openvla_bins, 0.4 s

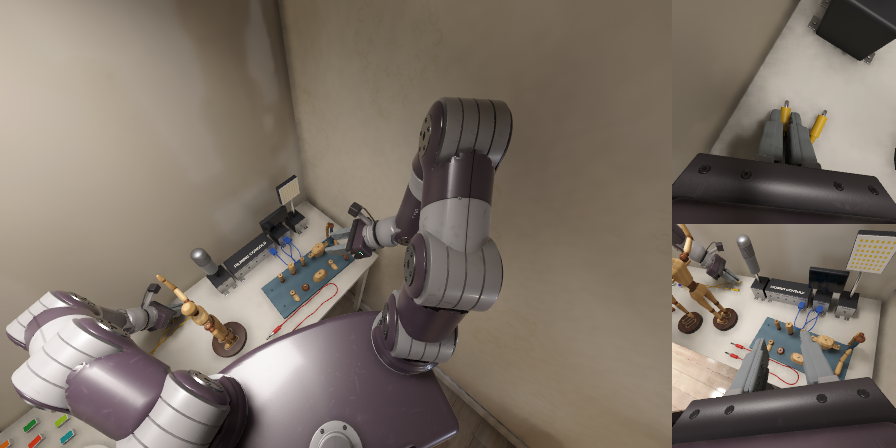R -6 54 701, -75 20 63, 26 -79 55, 41. L -549 300 888, 18 14 97, 92 32 -22, 11. Base. Camera 922, 0 -57 -82

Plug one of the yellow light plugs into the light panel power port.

128 128 128 128 128 128 110 123 95 73 141 116 111 0 128 128 128
